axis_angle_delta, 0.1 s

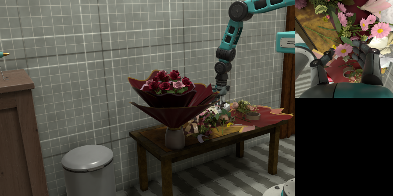R 498 171 124, 12 2 -99, 97 -20 11, 41, tips 0 -28 122, 19 26 123, 0 28 123, -19 26 123. Camera -714 1235 604, 86 -43 -25, -46 -89 -6

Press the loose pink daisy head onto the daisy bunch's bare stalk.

position: -1.9 -0.8 -0.4; rotation: 0.77 -0.14 0.63 3.1; gripper: 3.8; thumb: 0.0 0.2 0.0; index: 0.0 0.0 0.0; middle: 0.0 -0.2 0.0; ring: 0.0 0.0 0.0
